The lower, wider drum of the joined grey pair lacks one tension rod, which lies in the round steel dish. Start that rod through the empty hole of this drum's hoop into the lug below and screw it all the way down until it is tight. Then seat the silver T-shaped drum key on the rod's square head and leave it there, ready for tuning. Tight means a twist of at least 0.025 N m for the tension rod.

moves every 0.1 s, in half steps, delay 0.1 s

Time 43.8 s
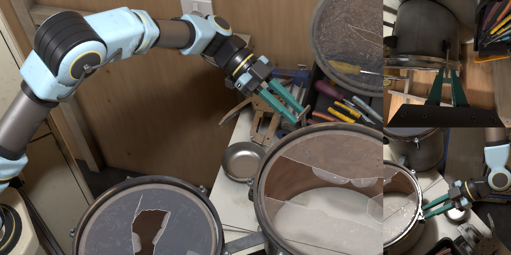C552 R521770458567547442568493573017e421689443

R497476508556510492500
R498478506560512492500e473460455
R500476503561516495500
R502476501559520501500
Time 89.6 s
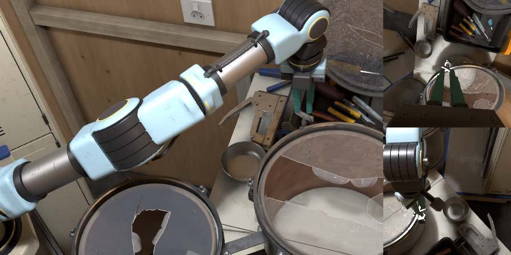C552 R523761455499600500600501501012e446713412

R498502499500386500500
R498506499500394500500
R499504502500434500500e501502498
R498500499500478500500
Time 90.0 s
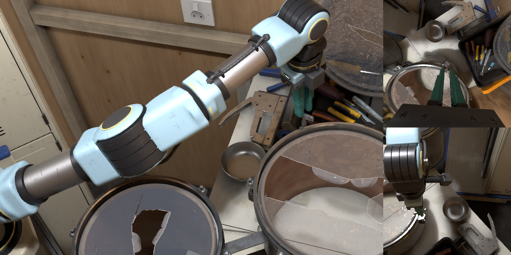C552 R523762455500600500574500567012e447714410

hold
hold
R499514502
R499528502500510500500
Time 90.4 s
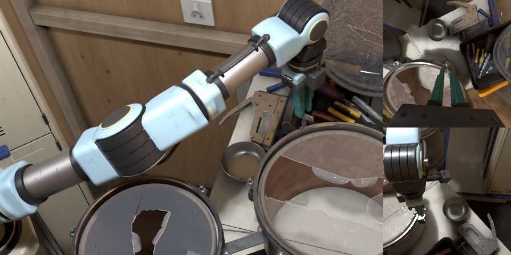C552 R523762455500600500573500568012e447714410

R500522500500550500500
R500506500501592498500
R498498499501610498500
R498498499502612501500
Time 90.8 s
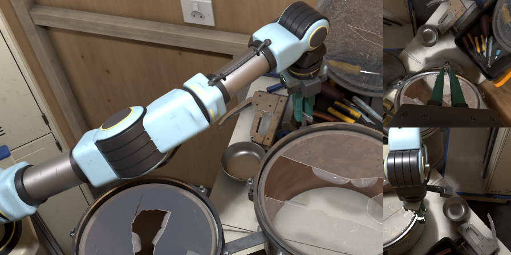C552 R523767455500600500599500515012e447714409

R498498499502612501500
R498498499500614500500
R498498499500614500500
R499498502500614500500
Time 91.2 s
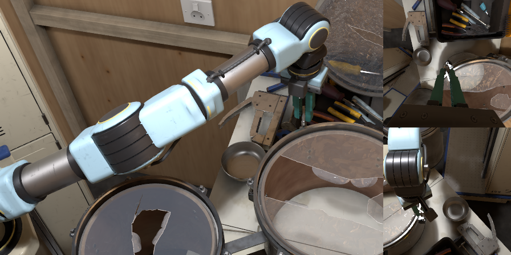C552 R523767455500600500576501435012e446712410

R500498500500614500500e490486510
R498498499500614500500
R497498500500614500500
R499500502500614500500
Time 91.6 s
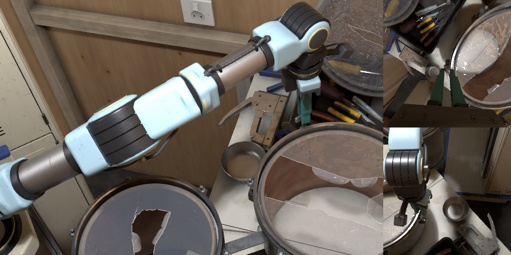C552 R523767455500600500499500400013e444709412

R497500500500614500500
R498500499500614500500
R497500500501614498500
R497500500501606498500
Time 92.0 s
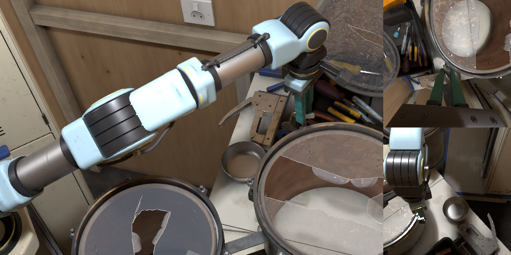C552 R523767455500600500422500437013e443707414

R497500500502566501500
hold
hold
hold
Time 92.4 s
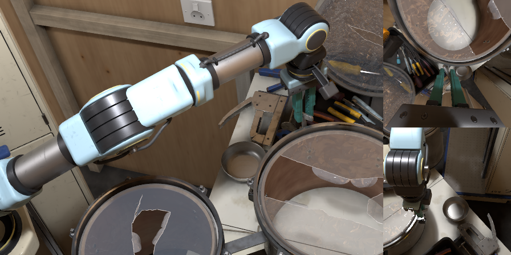C552 R523767455500600500408500462014e442706415

R498496499499456502503
R497490498497420500500
R497480498498444499500
R498470499
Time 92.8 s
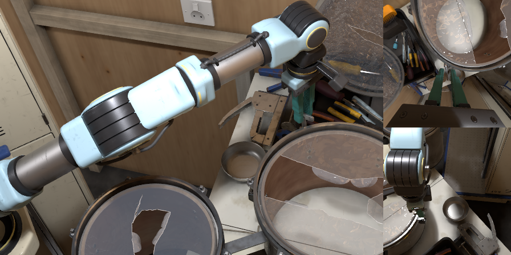C552 R523765455500600499428500431017e443707414

R500476500
R498486499500500500483
hold
hold
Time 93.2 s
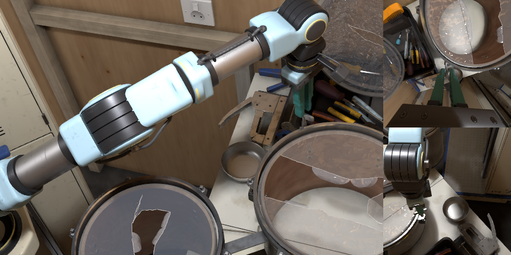C552 R523762455500600499429500430002e442706415

hold
R500500500
R499506502
R497510500
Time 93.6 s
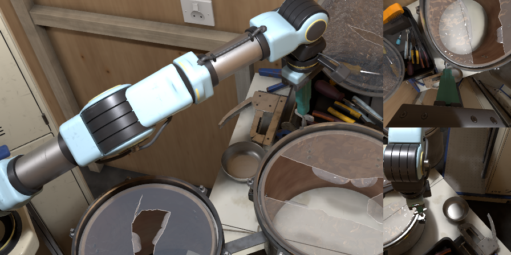C552 R523762455500600499429500430000e443706415

R498510499
R498510499
R498512499
R500510500
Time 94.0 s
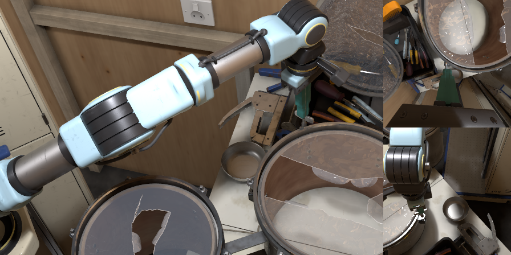C552 R523765455500600500429500430000e443706414

hold
hold
hold
R500502497
R498494499
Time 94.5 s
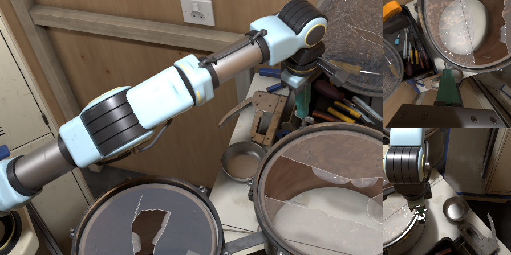C552 R523765455500600500429500430000e443706414

R498480499
R494464501501500498540
R488456499503500492500
R484454495502500487500
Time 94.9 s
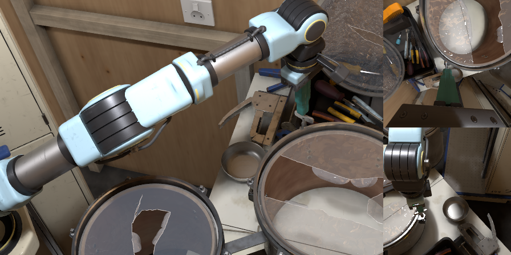C552 R522760455501600500429501430005e440703413

R478452493503500482500
R473456493505500479500
R469458492508500479500e438434446
R464460491508500479500e434438451
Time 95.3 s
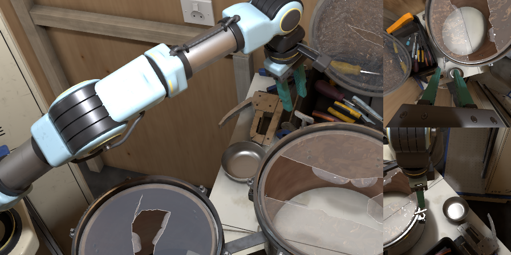C552 R517750453516599504430514430040e429688403

R463464490505500479500e431440462
R464468491504498481500e433446473
R473476493505498486500
R482486494503500492500
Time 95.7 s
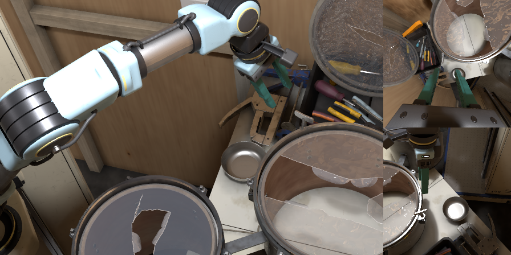C552 R510743452529595507433526430040e417678397

R490494497
R496496499
R500498500500500500500
hold
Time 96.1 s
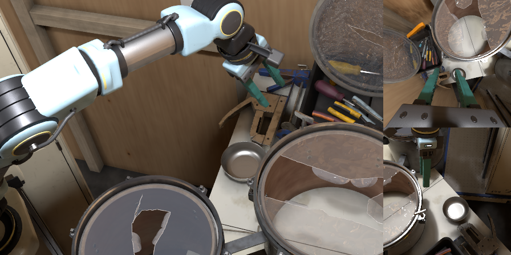C552 R508742451533594509434529431040e412675396

hold
hold
hold
hold
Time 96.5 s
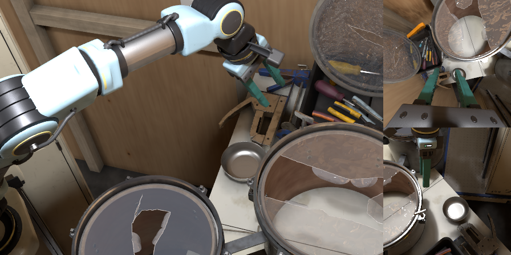C552 R508742451533594509434529431040e412675396

hold
hold
hold
hold
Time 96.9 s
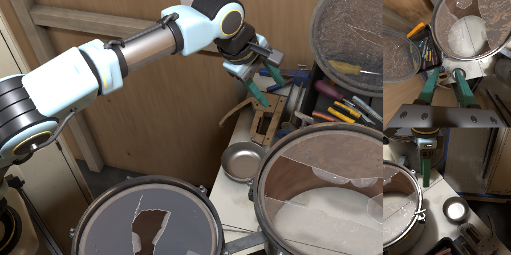C552 R508742451533594509434529431040e412675396

done
